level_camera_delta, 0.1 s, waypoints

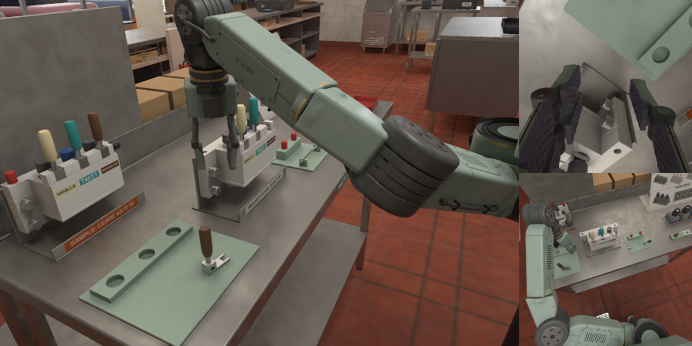R -91 297 629, -2 100 8, -98 -1 -19, 44. Base. Camera 481, -2 47 88, 100 3 0

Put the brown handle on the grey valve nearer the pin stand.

R487536422494442497500 B500500500
